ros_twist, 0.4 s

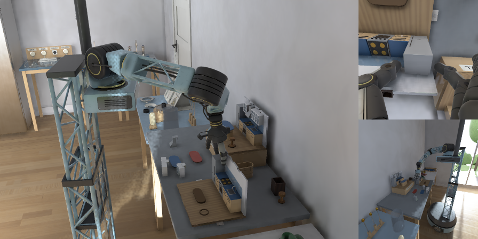R 560 77 161, 11 0 -99, -16 99 -1, 72, tips 0 -49 176, 30 115 165, 0 46 178, -30 118 163. Base. Camera 301 -1463 1046, 4 92 -40, 100 -5 -3

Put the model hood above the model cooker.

twist: {linear: {x: -0.016, y: 0.000, z: 0.026}, angular: {x: 0.00, y: 0.00, z: 0.00}}
gripper: {position: 0.062}
thumb: {thumb_x: 0.000, thumb_y: 0.019, thumb_z: 0.000}
index: {index_x: 0.000, index_y: 0.009, index_z: -0.006}
middle: {middle_x: 0.000, middle_y: -0.019, middle_z: 0.000}
ring: {ring_x: 0.000, ring_y: 0.005, ring_z: -0.005}
cmd_vel: {linear: {x: 0.000, y: 0.000}, angular: {z: 0.000}}
